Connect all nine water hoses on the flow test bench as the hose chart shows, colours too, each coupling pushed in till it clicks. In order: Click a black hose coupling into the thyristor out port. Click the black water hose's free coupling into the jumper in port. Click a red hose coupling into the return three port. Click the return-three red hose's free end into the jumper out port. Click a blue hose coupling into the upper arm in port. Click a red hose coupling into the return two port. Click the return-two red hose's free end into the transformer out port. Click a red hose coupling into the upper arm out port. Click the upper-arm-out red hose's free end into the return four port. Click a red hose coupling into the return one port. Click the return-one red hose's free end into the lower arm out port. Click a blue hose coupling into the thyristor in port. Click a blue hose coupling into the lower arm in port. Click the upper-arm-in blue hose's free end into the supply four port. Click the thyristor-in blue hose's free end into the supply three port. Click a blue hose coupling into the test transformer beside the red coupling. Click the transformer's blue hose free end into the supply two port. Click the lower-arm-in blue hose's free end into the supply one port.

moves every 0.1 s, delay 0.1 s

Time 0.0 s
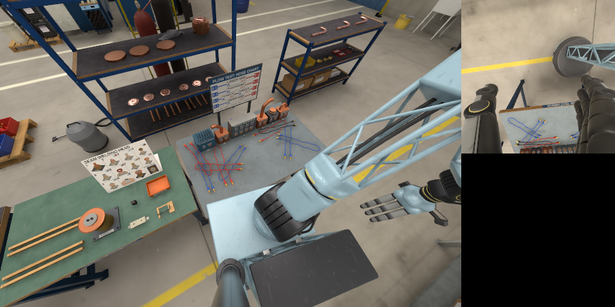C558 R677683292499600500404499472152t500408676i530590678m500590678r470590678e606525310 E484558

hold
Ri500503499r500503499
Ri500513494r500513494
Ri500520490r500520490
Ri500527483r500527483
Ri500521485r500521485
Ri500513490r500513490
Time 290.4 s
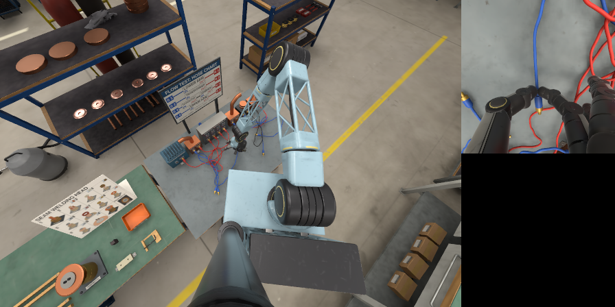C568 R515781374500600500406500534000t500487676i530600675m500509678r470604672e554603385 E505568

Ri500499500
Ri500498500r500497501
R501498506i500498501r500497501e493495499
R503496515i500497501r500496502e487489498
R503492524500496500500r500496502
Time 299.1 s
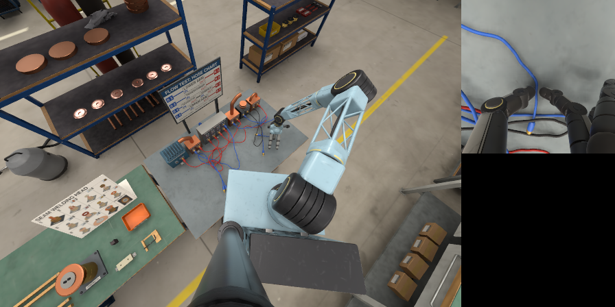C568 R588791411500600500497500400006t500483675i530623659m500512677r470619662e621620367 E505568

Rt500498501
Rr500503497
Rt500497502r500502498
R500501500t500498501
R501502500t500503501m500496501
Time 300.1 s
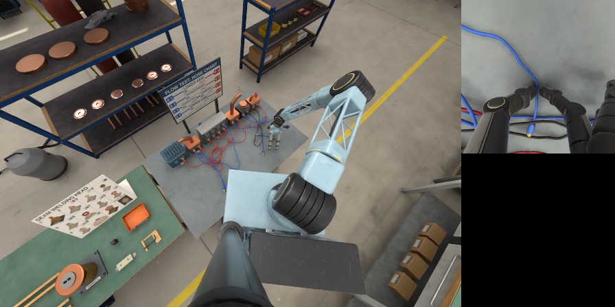C568 R589792411500600501497501400001t500486675i530625657m500511678r470625657e621621367 E505568

R508503497t500504500m500495500
R514503495t500504500m500495500
R522503493t500504500m500495500
R527503492t500505500
R530503491t500506499
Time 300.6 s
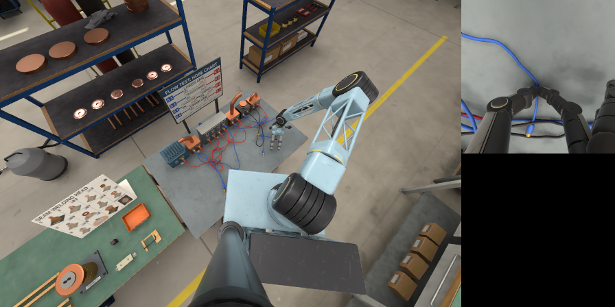C568 R593792410500600501498501400000t500489676i530625657m500507679r470625657e624620365 E505568

R530503491t500503499m500494498e519503486
R530504491t500506497i500496503m500489495r500496503e520505485
R530503491t500509496i500493506m500485493r500493506e519503485
R528503493t500510496i500492506m500484493r500492506e516503487
R524503494t500510496i500492506r500492506e514503490
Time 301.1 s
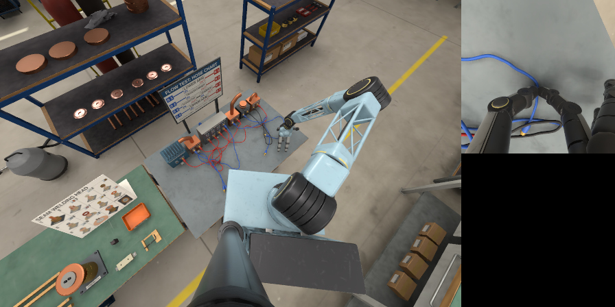C568 R608792406500600500497500400000t500490677i530621660m500507679r470621660e633621358 E505567

R516503496i500492506r500492506e508502493
Ri500492505r500492505e503502497
Ri500492505r500492505
Ri500492505r500492505
Ri500492505r500492505
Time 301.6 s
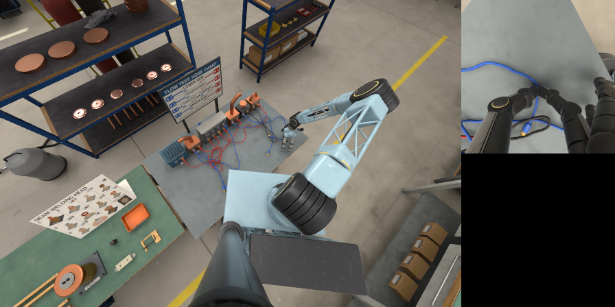C568 R614790405500600500497500400000t500490677i530608669m500507679r470608669e637618355 E505568

Ri500492505r500492505
Ri500492504r500492504
hold
hold
Ri500498501r500498501
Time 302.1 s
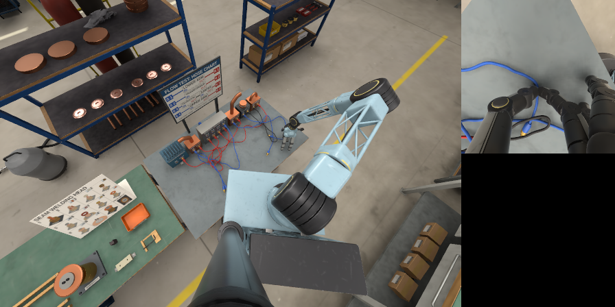C568 R614790405500600500497500400000t500490677i530596676m500507679r470596676e637619355 E505568

hold
hold
R501502499
R501501499t500506497i500505497m500489495r500505497
Rt500497498i500517491m500502497r500517491
R500498500t500489499i500517491m500512499r500517491
